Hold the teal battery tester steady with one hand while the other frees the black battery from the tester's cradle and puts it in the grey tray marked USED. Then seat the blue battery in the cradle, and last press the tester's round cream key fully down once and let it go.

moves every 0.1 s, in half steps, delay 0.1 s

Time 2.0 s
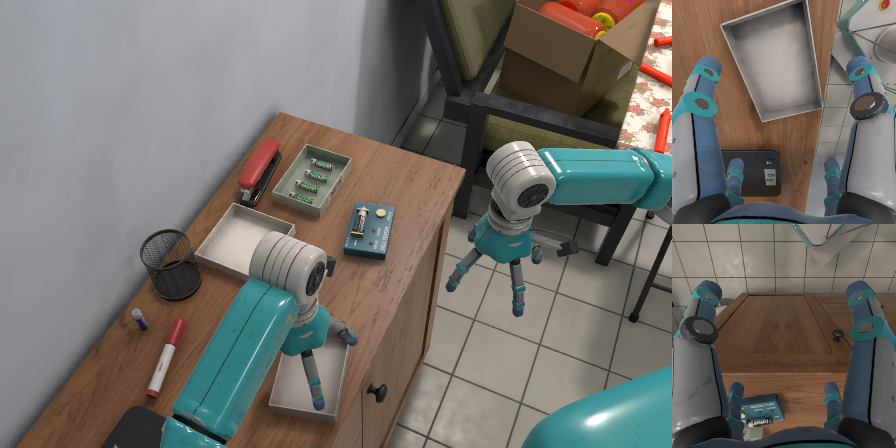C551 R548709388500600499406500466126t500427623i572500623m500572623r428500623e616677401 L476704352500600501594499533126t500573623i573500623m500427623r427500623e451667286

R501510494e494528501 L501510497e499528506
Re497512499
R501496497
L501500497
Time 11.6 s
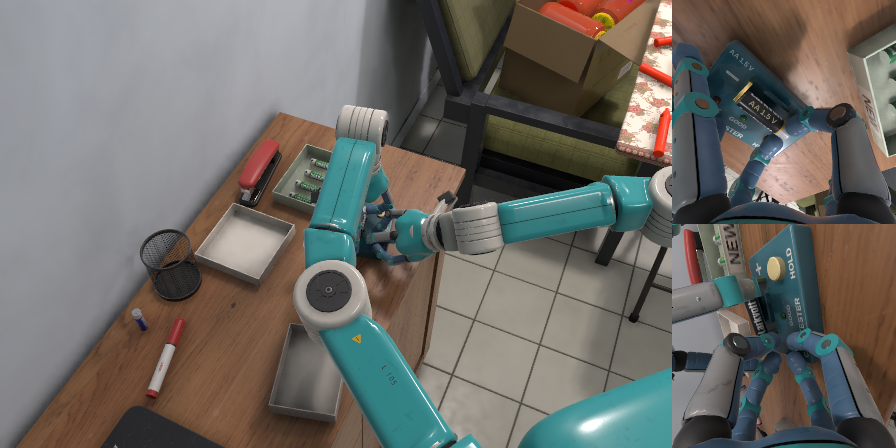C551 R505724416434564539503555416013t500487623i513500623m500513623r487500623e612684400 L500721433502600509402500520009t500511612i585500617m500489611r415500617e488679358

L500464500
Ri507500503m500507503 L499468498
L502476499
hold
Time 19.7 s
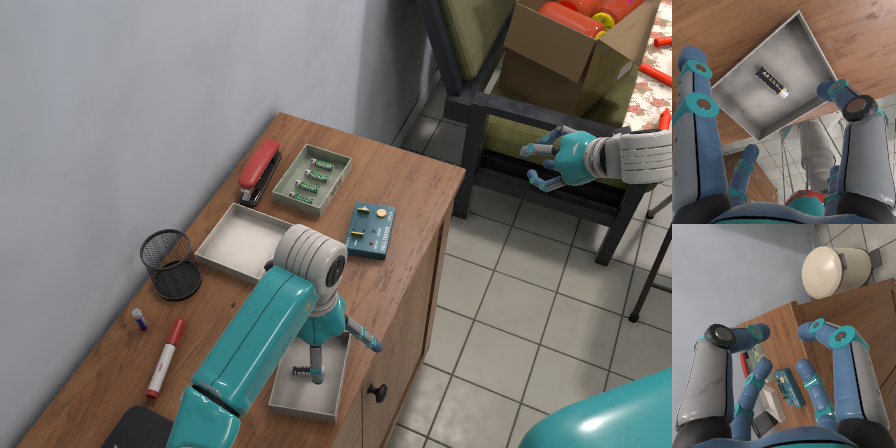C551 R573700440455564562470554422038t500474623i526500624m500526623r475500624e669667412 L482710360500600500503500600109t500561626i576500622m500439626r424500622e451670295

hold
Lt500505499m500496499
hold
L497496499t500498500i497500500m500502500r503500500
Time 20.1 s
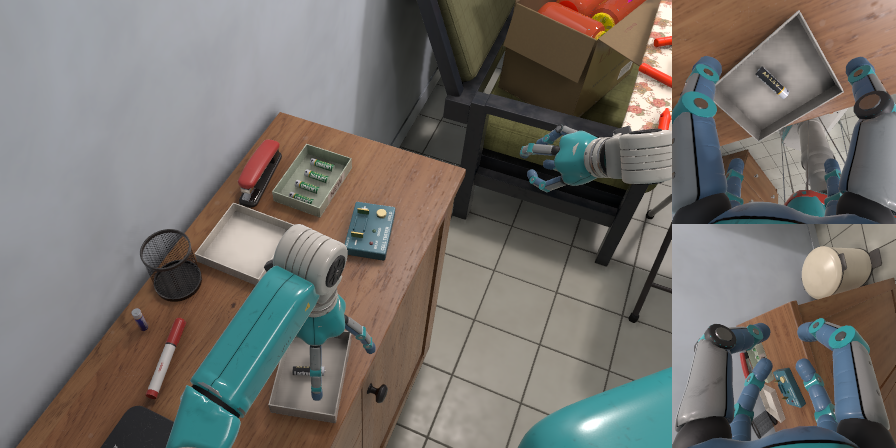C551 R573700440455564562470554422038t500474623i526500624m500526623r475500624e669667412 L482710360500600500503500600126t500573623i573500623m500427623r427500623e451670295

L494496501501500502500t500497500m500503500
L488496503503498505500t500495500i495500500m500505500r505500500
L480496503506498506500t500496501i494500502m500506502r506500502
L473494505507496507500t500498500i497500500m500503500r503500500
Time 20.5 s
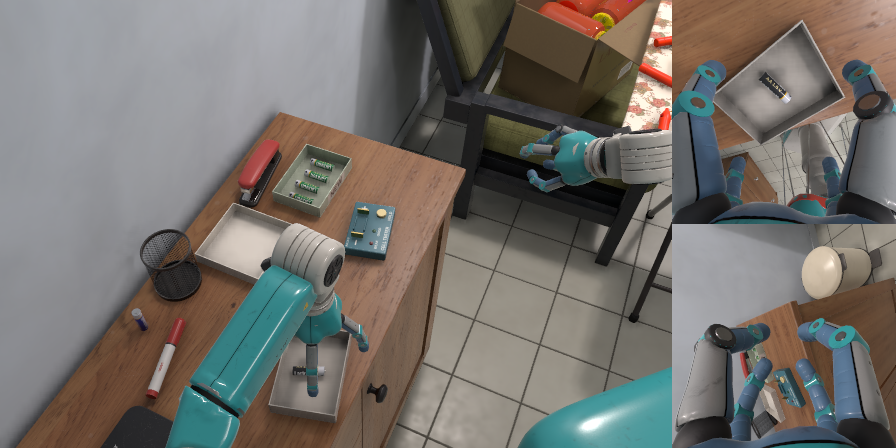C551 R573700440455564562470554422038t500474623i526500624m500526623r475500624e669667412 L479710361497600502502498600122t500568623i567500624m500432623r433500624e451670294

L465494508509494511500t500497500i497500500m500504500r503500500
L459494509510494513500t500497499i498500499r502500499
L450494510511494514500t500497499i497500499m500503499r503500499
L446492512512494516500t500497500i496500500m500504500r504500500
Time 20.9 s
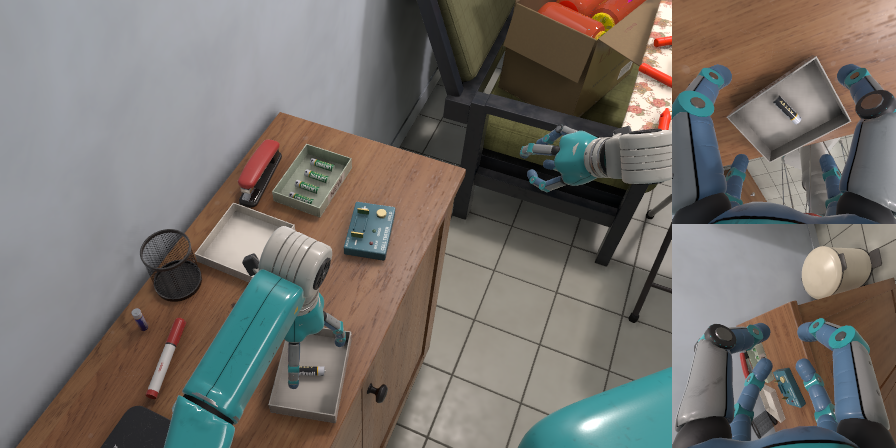C551 R573700440455564562470554422038t500474623i526500624m500526623r475500624e669667412 L470709363488599509498491600114t500564623i564500623m500437624r436500623e451669291

L445492513512494516500t500496501i496500500m500504500r504500500
L445492513512494516500t500496500i495500500m500505500r505500500
L442494512513494518500
L443494514513494518500t500492500i496500500m500504500r504500500
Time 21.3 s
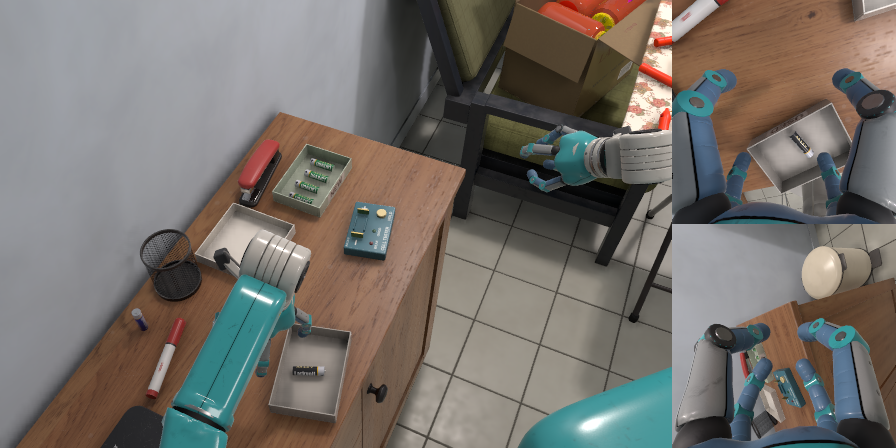C551 R573700440455564562470554422038t500474623i526500624m500526623r475500624e669667412 L457708366476596517495481598105t500560623i558500623m500442623r442500623e452668288

L445492513512492516500t500497500i495500500m500504500r505500500
L445492513514492515500t500491500i495500500m500505500r505500500
L442492512515494517500t500496500i495500500r505500500
L442494512513494518500t500492500i495500500m500505500r505500500
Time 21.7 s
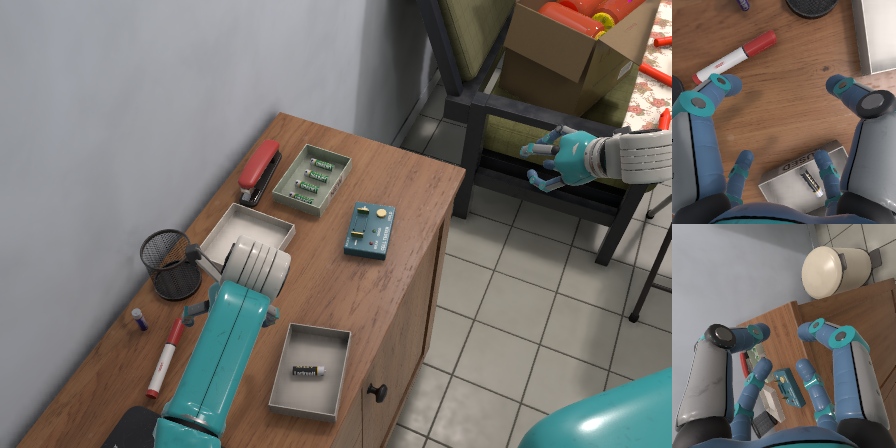C551 R573700440455564562470554422038t500474623i526500624m500526623r475500624e669667412 L445707370464590524492471595092t500552623i553500623m500446623r447500623e452668286

L445494513513492518500i495500500m500505500r505500500
L445492513513492518500t500493500i495500500m500505500r505500500
L445492513512494516500i495500500m500505500r505500500
L443494514512494516500t500494500i495500500m500505500r505500500
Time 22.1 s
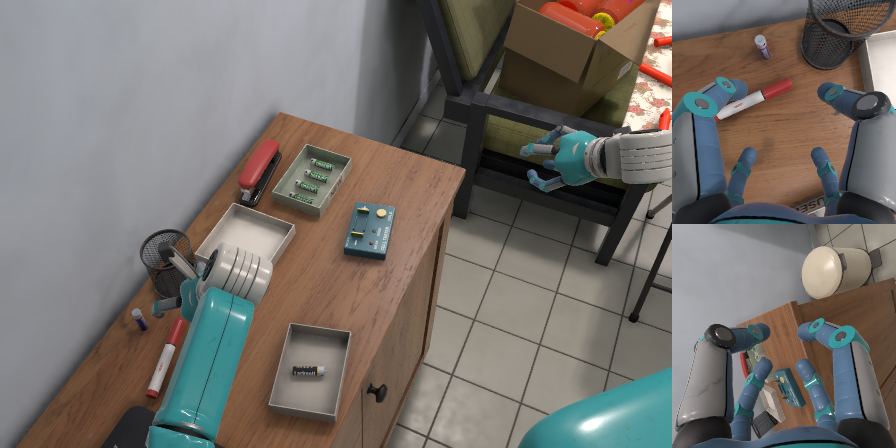C551 R573700440455564562470554422038t500474623i526500624m500526623r475500624e669667412 L432706373452582530491462592080t500545623i548500623m500452623r452500623e452669285

L443496514513494518500t500496500i495500500m500505500r505500500
L446500515512494516500t500496500i495500500m500505500r505500500
L447506514511494514500t500496500i495500500m500505500r505500500
L455514514509496511500t500495500i495500500m500505500r505500500
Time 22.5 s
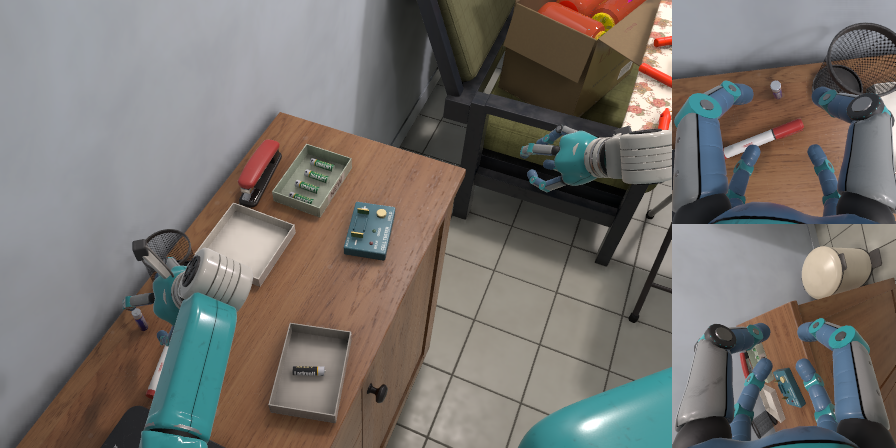C551 R573700440455564562470554422038t500474623i526500624m500526623r475500624e669667412 L420706377442574534492453588069t500540623i542500623m500457623r458500623e451671286

L465522512506496506500t500495500i495500500m500505500r505500500
L475524509504498502500t500495500i495500500m500505500r505500500
L484522508t500495500i495500500m500505500r505500500e500502507
L490516504501500502500t500495500i495500500m500505500r505500500e500502507
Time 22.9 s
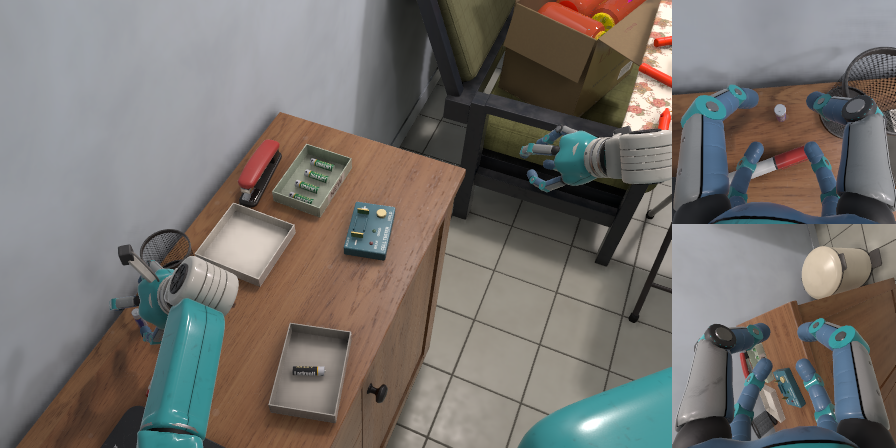C551 R573700440455564562470554422038t500474623i526500624m500526623r475500624e669667412 L414711379439571535492450586059t500535623i538500623m500462623r462500623e451673287

L495508503t500495500i495500500m500505500r505500500
L497506499t500497500i495500500m500505500r505500500
L499502498i495500500m500505500r505500500
Lt500496499i495500499m500506499r505500499
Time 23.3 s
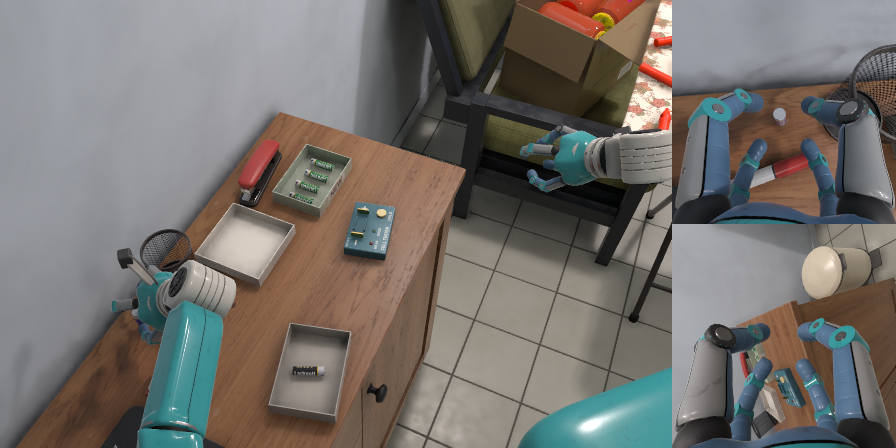C551 R573700440455564562470554422038t500474623i526500624m500526623r475500624e669667412 L413714380439571536492450586048t500529623i532500623m500468623r469500623e451674288

Lt500500499i498500500m500503500r502500500
Lt500501500
L497502499t500499500i498500500m500502500r502500500
L490514499t500495499i493500498m500507498r507500498
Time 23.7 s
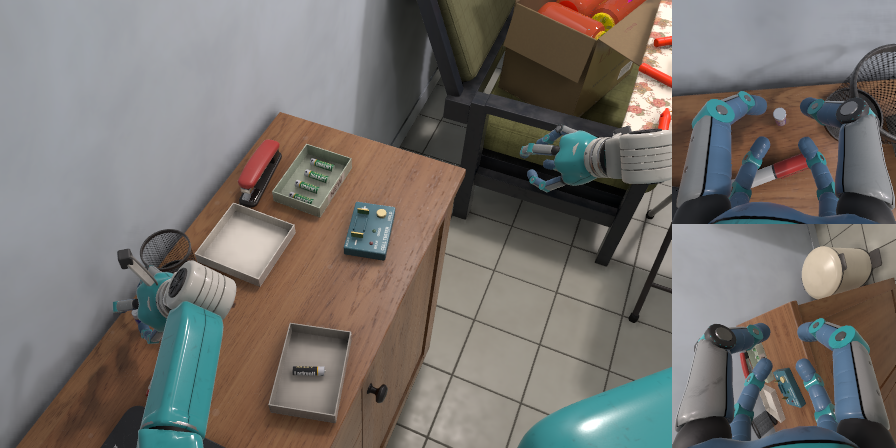C551 R573700440455564562470554422038t500474623i526500624m500526623r475500624e669667412 L412714380439571536492450586044t500529623i529500623m500471623r471500623e451674288

L487522501t500499500i498500499m500502499r502500499
L487524501t500497499i493500498m500507498r507500498
L488522503t500500501i499500500m500501500r501500500
L490520504t500496499i495500499m500506499r505500499
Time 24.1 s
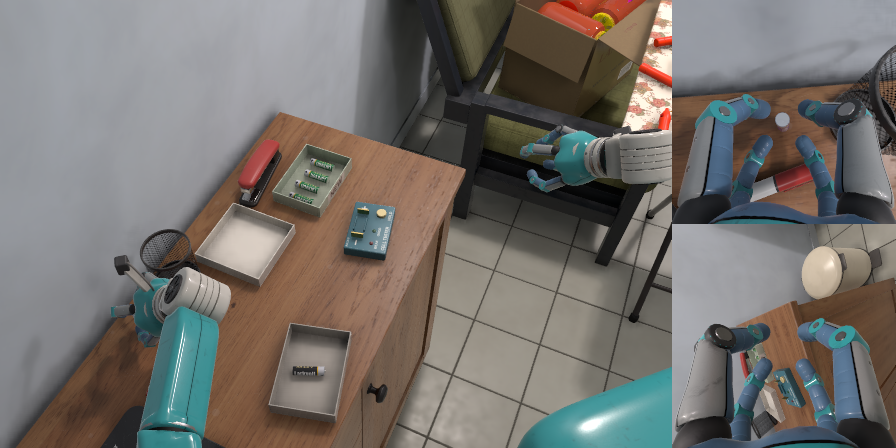C551 R573700440455564562470554422038t500474623i526500624m500526623r475500624e669668412 L409719380439571535492450586035t500525622i524500621m500477622r477500621e450676289

L493518504t500502501i503500502m500496502r497500502
L494516501
L496512500t500503501
hold
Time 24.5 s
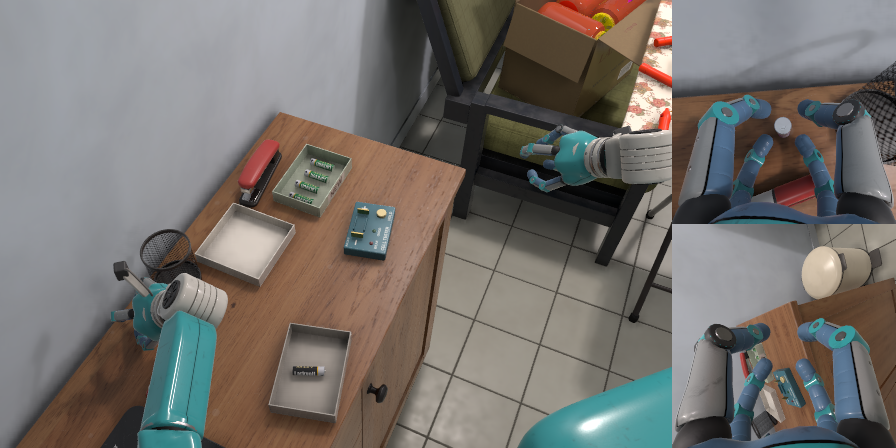C551 R573700440455564562470554422038t500474623i526500624m500526623r475500624e669668412 L408724381439571536492450586039t500526623i526500623m500474623r474500623e450678290

L500500500i501500500r499500500
Lt500496500i495500500m500505500r505500500
Lt500488500i488500500m500513500r512500500
Lt500488500i488500500r512500500
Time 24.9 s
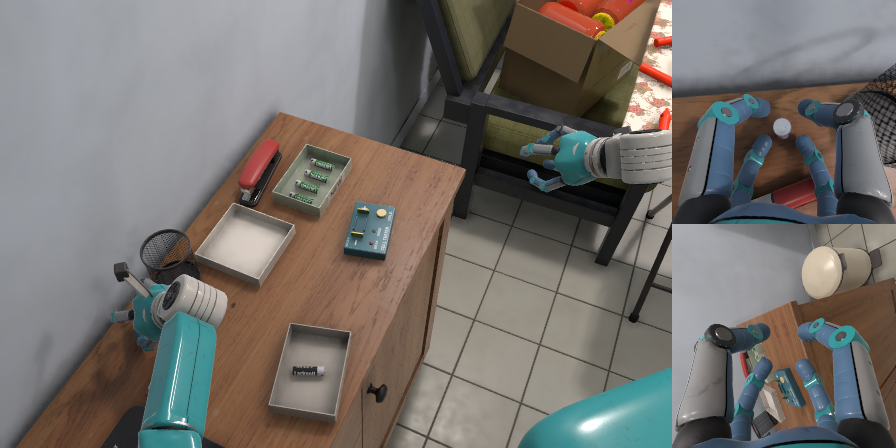C551 R573700440455564562470554422038t500474623i526500624m500526623r475500624e669667412 L408724381439571536492450586032t500523623i523500624m500477624r478500624e450678291

Lt500491500
Lt500496498i492500497m500508497r508500497
Lt500494496i489500494m500511494r511500494
L501494497t500492496i487500493m500514493r514500493
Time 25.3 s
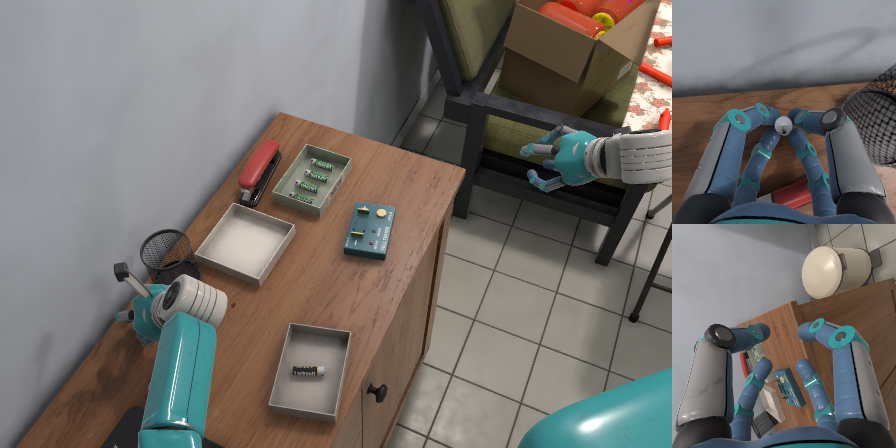C551 R573700440455564562470554422038t500474623i526500624m500526623r475500624e669667412 L408724381439571536492450586014t500514622i513500622m500486623r486500623e450678291

L502484496t500494497i489500495m500512494r512500494
L505472497i491500496
L507462496r512500494
L509456495
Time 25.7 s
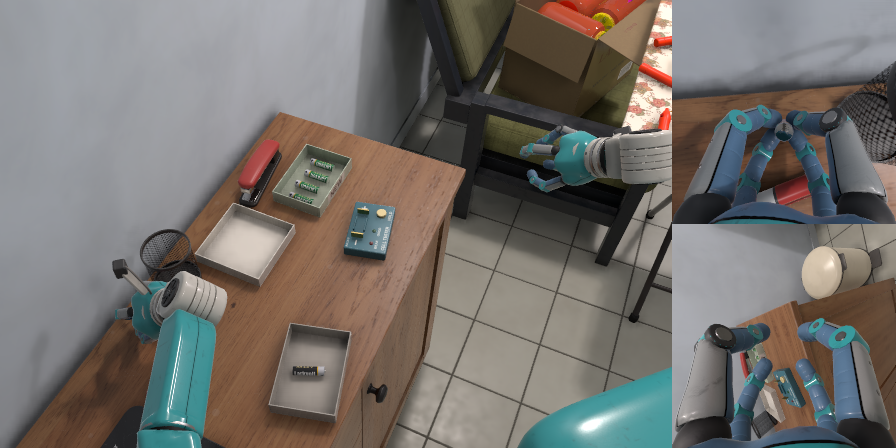C551 R573700440455564562470554422038t500474623i526500624m500526623r475500624e669667412 L409719381439571536492450586012t500512621i512500622m500487622r487500622e450677290

L512448493
L514444492
L514450492
L510464494
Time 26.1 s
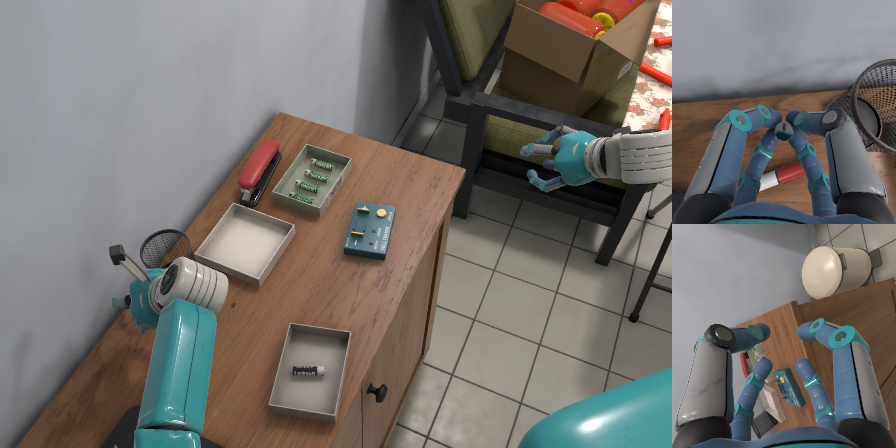C551 R573700440455564562470554422038t500474623i526500624m500526623r475500624e669667412 L411709380439571536492450586012t500512621i512500622m500487622r487500622e451673288

L504480495
hold
hold
hold
L513488506
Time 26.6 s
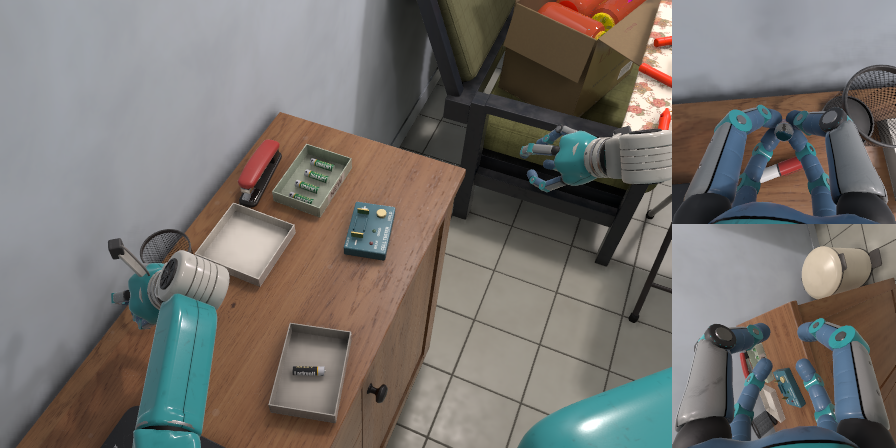C551 R573700440455564562470554422038t500474623i526500624m500526623r475500624e669668412 L412707379439571536492450586012t500512621i512500622m500487622r487500622e451672288

L529480513
L554474523502500503500
L575476534504500507500
L594488543505500511500e499510545
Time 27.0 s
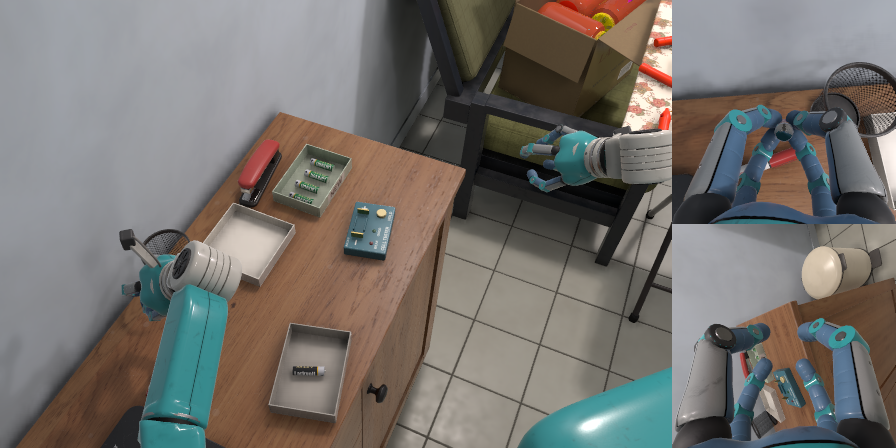C551 R573700440455564562470554422038t500474623i526500624m500526623r475500624e669667412 L420703383438569536493449586012t500512621i512500622m500487622r487500622e451673292

L605502548508500516500e502518560
L608510549510500517500e504526568
L608516549512502519500
L608518549512502519500
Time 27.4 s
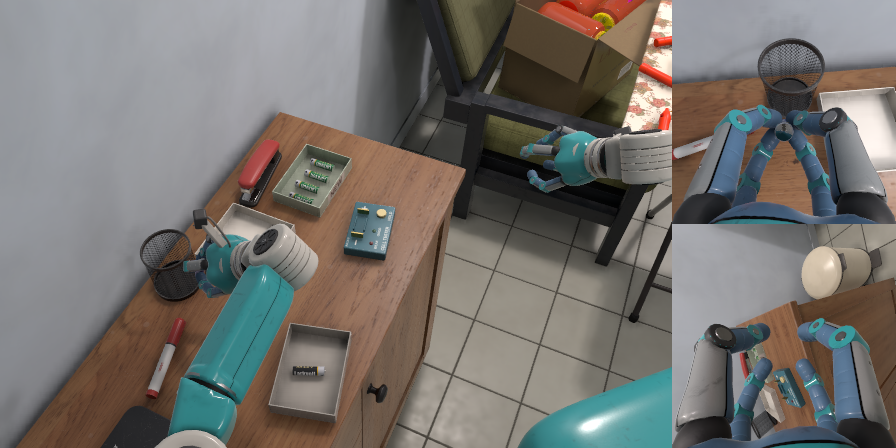C551 R573700440455564562470554421038t500474623i526500624m500526623r475500624e669668412 L442704393431560540499443582012t500512621i512500622m500487622r487500622e452678307

L608522549510500517500
L601532546508500514500t500496498m499512494r512500493e534518594
L589542542506500510500m499512494e538496585
L566546527m499511494e532490563
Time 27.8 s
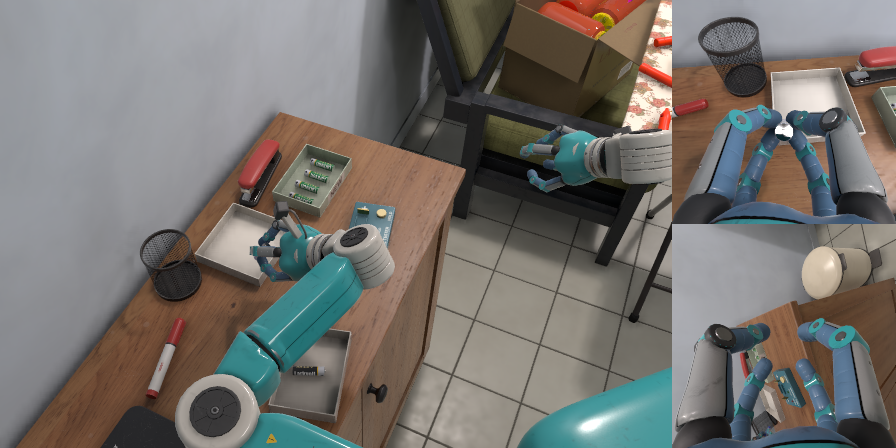C551 R573700440455564562470554422038t500474623i526500624m500526623r475500624e669667412 L464710404425548545507438578012t500512621i512500622m500487622r487500622e458682326

L543548516m499511494e524494544
L524542504m499511494e515492524
L517534497m499511494e513488518
L517524490m499511494e510484513
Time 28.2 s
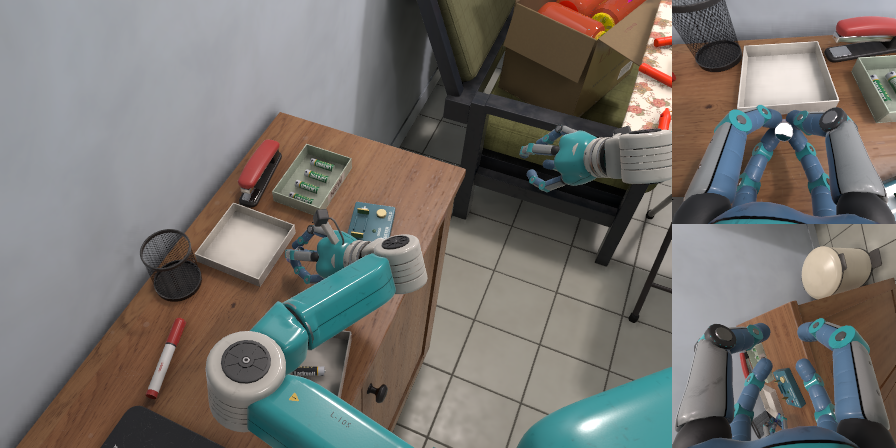C551 R573700440455564562470554422038t500474623i526500624m500526623r475500624e669667412 L472720407424547545507437578012t500512621i512500622m500487622r487500622e462681333

L522512486m499511494e510484513
L523510484m498511494e509482511
L519512486m498511494e509484511
L516514488m498511494e509488511
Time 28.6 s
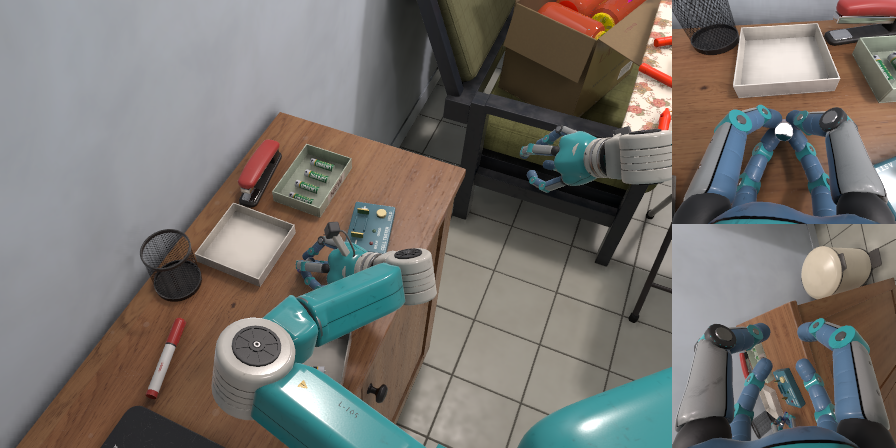C551 R573700440455564562470554422038t500474623i526500624m500526623r475500624e669667412 L476724405424547545507437578012t500512621i512500622m500487622r487500622e465677336

L511514491i492500496m498511494r512500494e509494511
L507506496t500497499i493500497m499509495r510500495e507490507
Lt500498499i495500498m499507496r507500496e506494506
Lt500499500i498500500m500502499r502500499
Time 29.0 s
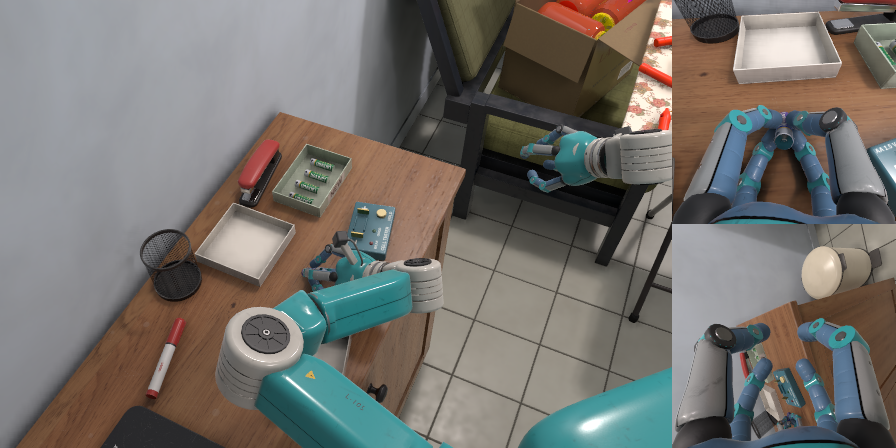C551 R573700440455564562470554422038t500474623i526500624m500526623r475500624e669667412 L479727403424547545507437578010t500512621i511500621m500488622r488500622e466675337

L499498498t500501500i501500500m500499500r499500500
Lt500502500i502500500m500498500r498500500
hold
hold
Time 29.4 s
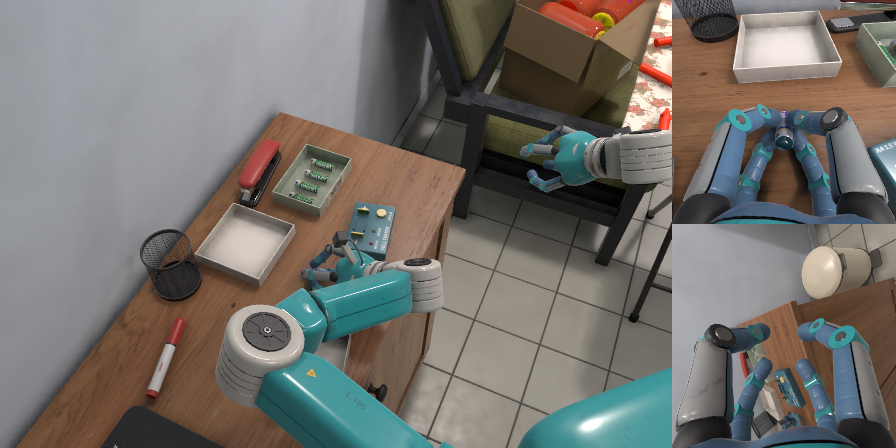C551 R573700440455564562470554422038t500474623i526500624m500526623r475500624e669667412 L478727403424547545507438578014t500514621i513500622m500487622r486500622e466675337

Lt500503500i503500500m500497500r497500500
L502494499t500502500
Lt500503500i505500500m500495500r496500500
L502492499t500505501i507500501m500493501r494500501
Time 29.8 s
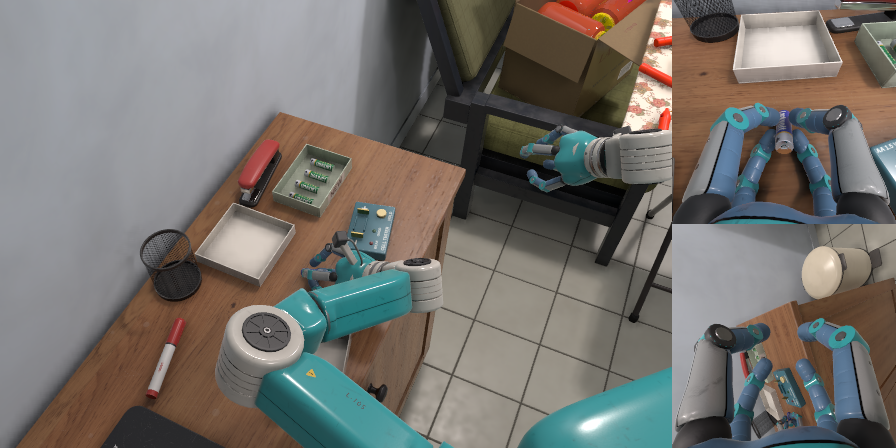C551 R573700440455564562470554422038t500474623i526500624m500526623r475500624e669667412 L478726403424547545507438578018t500516621i515500622m500484622r484500622e466675337

Lt500506501r494500501
L499492498t500505501i505500501m500495501r495500501
Lt500504501i503500501
hold
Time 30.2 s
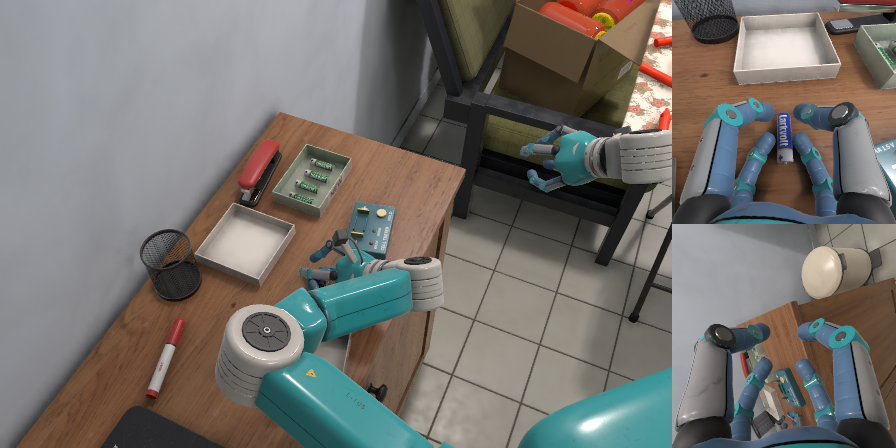C551 R573700440455564562470554422038t500474623i526500624m500526623r475500624e669667412 L478726403424547545507438578031t500522622i522500623m500478623r478500623e466674337

Li502500500r499500500
Li501500500
hold
L503494498
L507482496
Re500500500 L510468494498502501500e506470499
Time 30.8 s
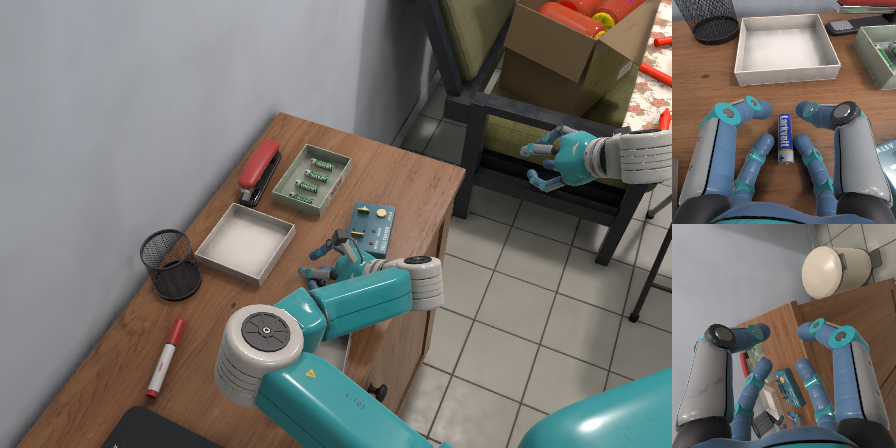C551 R573700440455564562470554422038t500474623i526500624m500526623r475500624e669667412 L479724403424547545507438578033t500524623i523500623m500477623r477500623e466674337

L511456491496506500500e504450491
L511452491489514497500t500502500i502500500m500497500r497500500e499448479
L506468494477526493500
L498488497466540490500i502500500
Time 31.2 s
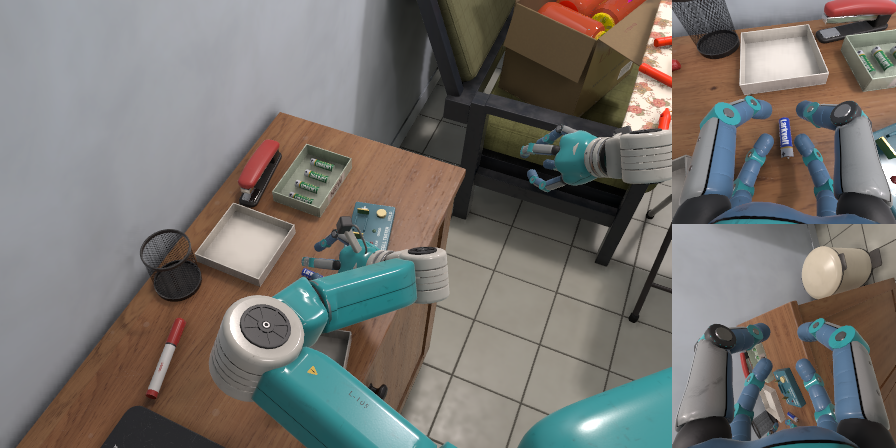C551 R573700440455564562470554422038t500474623i526500624m500526623r475500624e669667412 L481717402430553548515445582036t500525623i524500623m500475623r475500623e465664332

L494496499460546489500
L496496500459550487500
L495496503458550486500
L492498502457550487500
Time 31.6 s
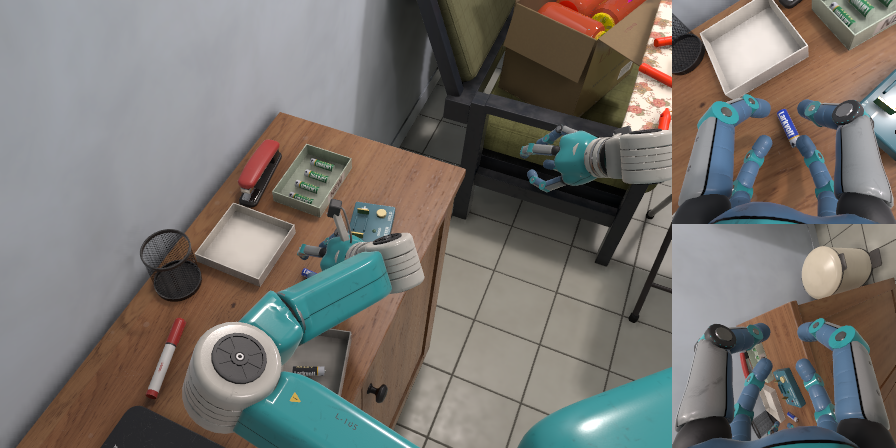C551 R573700440455564562470554422038t500474623i526500624m500526623r475500624e669667412 L481717402454573550542468585038t500525623i525500623m500474623r474500623e460660321

L494498501458552488500
L495498503458552488500
L495496503458552488500
L495498503458552488500
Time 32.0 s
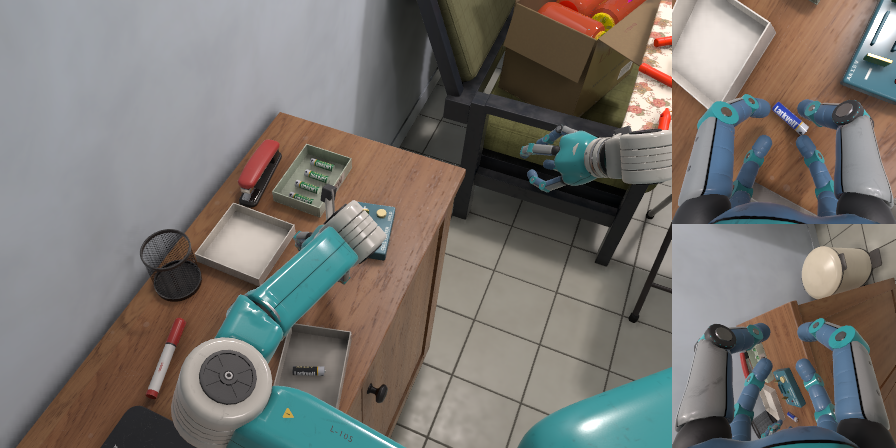C551 R573700440455564562470554422038t500474623i526500624m500526623r475500624e669667412 L480717403477590537570488571038t500525623i526500623m500474623r474500623e460659319

L495498503458552488500
L495500503458550488500
L498500504460546489500
L498498504466542490500
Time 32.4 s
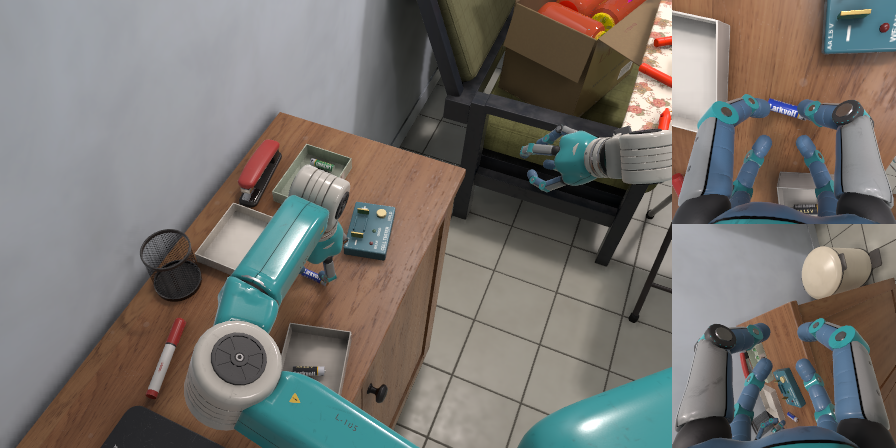C551 R573700440455564562470554422038t500474623i526500624m500526623r475500624e669667412 L479718404495599513590499543038t500525623i526500623m500474623r474500623e463661326

L498496501474532492500
L499498498483520496500
L499498498492510498500
hold
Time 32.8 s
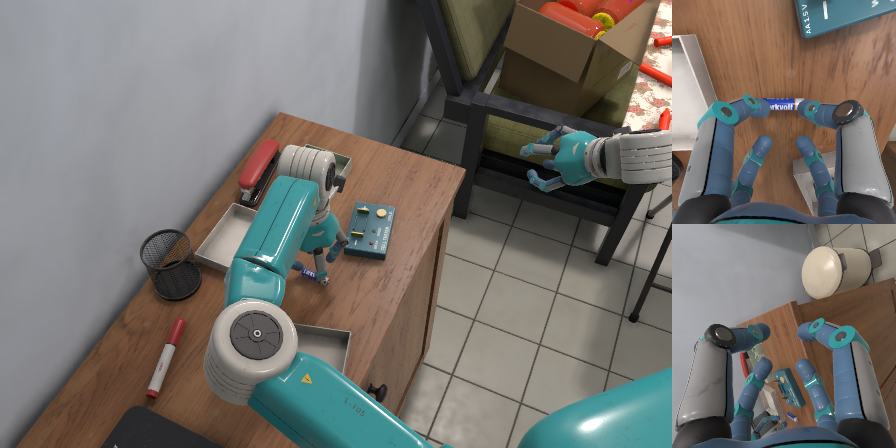C551 R573700440455564562470554422038t500474623i526500624m500526623r475500624e669667412 L479718404500600500596500527038t500525623i526500623m500474623r474500623e466663332

hold
L501508497
L500520496e499500498
L500528496e497504495
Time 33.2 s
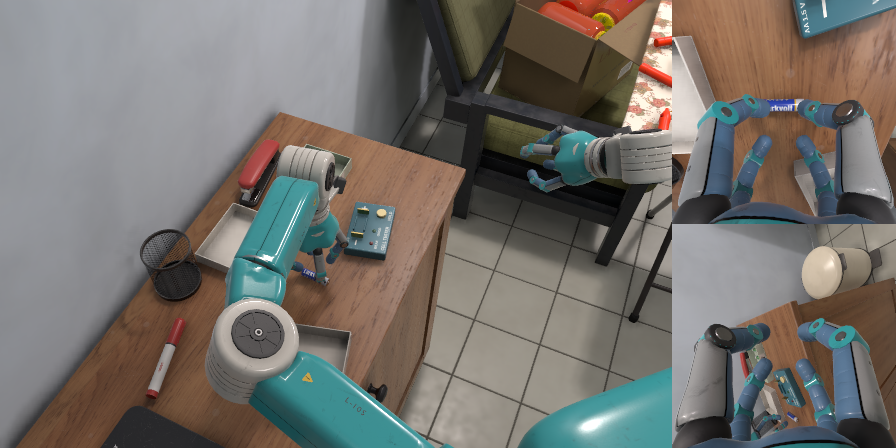C551 R573700440455564562470554422038t500474623i526500624m500526623r475500624e669667412 L479721403500600499596500527038t500525623i526500623m500474623r474500623e466663332

L501526497500502500500
L500526496500502500500
L501520497
L501518497
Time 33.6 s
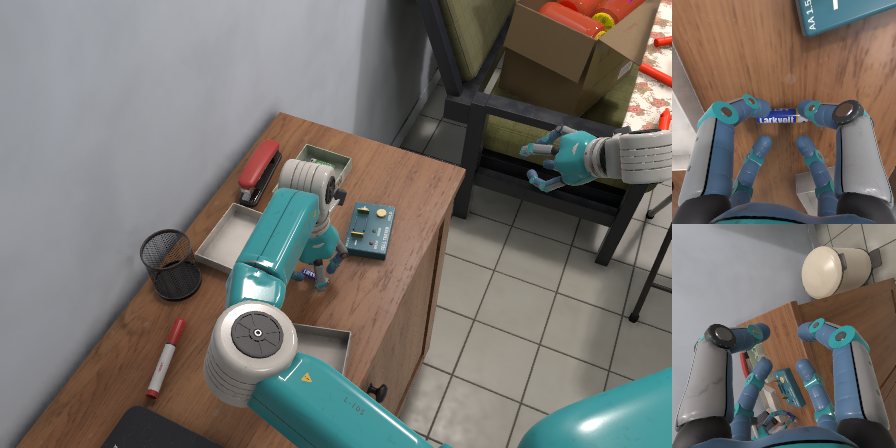C551 R573700440455564562470554422038t500474623i526500624m500526623r475500624e669667412 L479727403500600500596500526038t500525623i526500623m500474623r474500623e465665332

L501516497t500496500i496500500m500504500r503500500
Lt500488500i488500500m500511500r511500500
L502500499m500511500
Lt500499499i498500499m500502499r502500499
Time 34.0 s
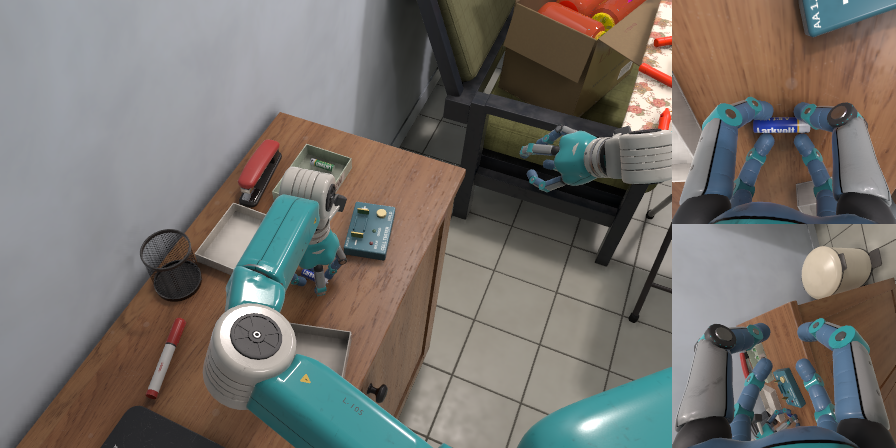C551 R573700440455564562470554422038t500474623i526500624m500526623r475500624e669667412 L479729403500600500596500526026t500519623i520500623m500479623r479500623e465666332

Lt500496498i493500497m500507497r507500497
Lt500493496i489500494m500512494r511500494
L499494498t500491496i487500494m500513494r513500494
L499482498r511500495
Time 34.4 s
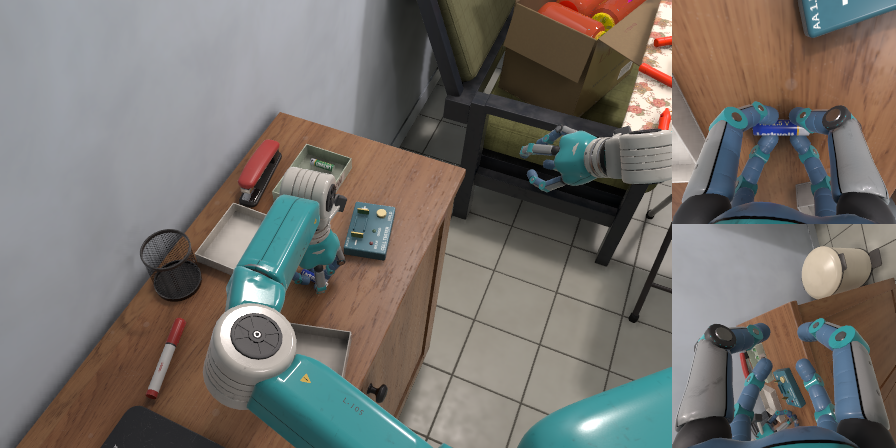C551 R573700440455564562470554422038t500474623i526500624m500526623r475500624e669667412 L479729403500600499596500526019t500515622i516500622m500484622r483500622e465666332

L502466499500498500500t500493497m500511495
L508454505500490500500
L511452510501478502500
L521462520501456502500
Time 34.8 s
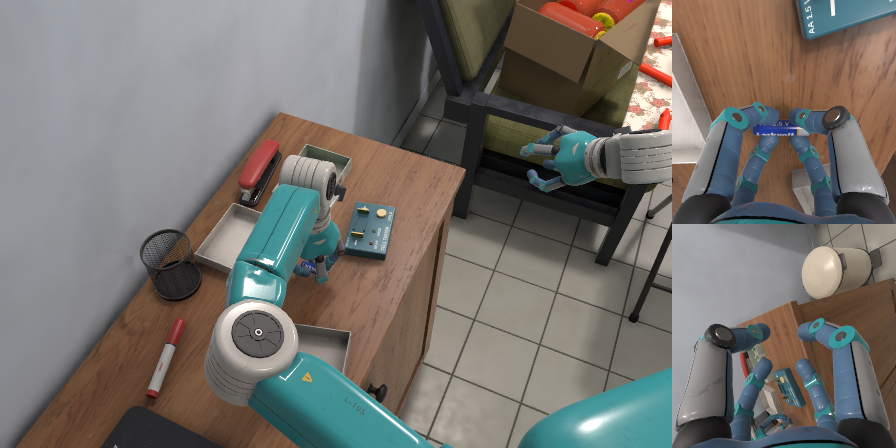C551 R573700440455564562470554422038t500474623i526500624m500526623r475500624e669667412 L480721404500600500594500534018t500515622i515500622m500484622r483500622e466663333

L531474528501436502500
L537482534500422500500
L539482537501416502500
L539482537501416502500e540486539
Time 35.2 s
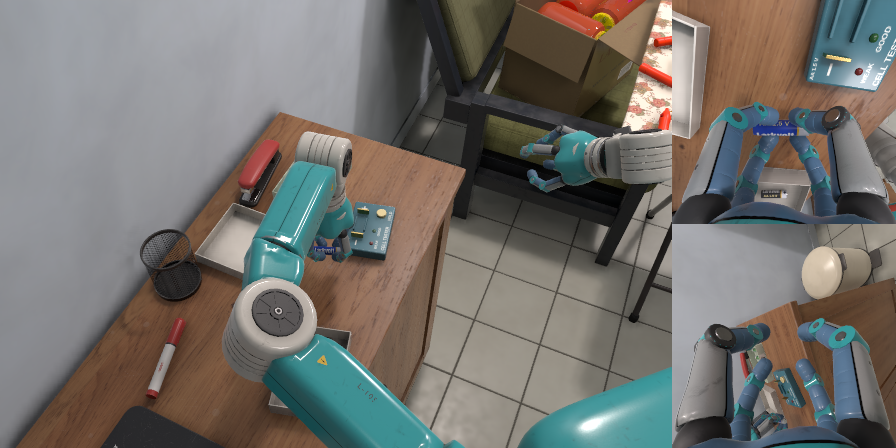C551 R573700440455564562470554422038t500474623i526500624m500526623r475500624e669667412 L487717411500600499563501578018t500515622i515500622m500484622r483500622e472661340

L540480539503416501500e542486538
L539480537503414501500e545486538
L539480537501414502500e545494536
L541480536501414502500e549494538
